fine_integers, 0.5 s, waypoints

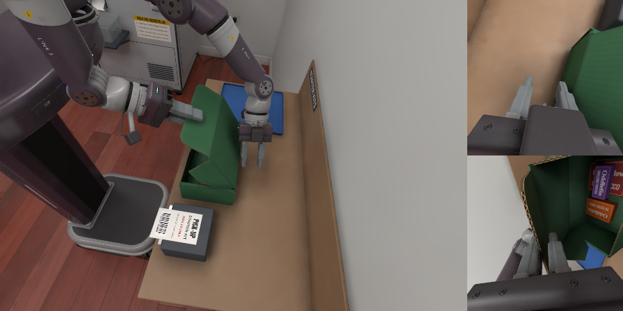R 437 -14 245, 85 27 -45, -47 -1 -88, 16. L 603 -1 81, 10 -54 -84, -98 -19 1, 40. Base. Camera 546 -401 656, 0 58 -81, 98 14 10
43743,-1436,24504,-16208,13584,-6954,1585,60319,-56,8078,20855,-17211,6108,3976,0,0,0

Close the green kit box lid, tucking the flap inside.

43511,-1477,24208,-16243,13563,-6920,0,60333,-60,8068,20857,-17212,6109,3976,-5,0,0
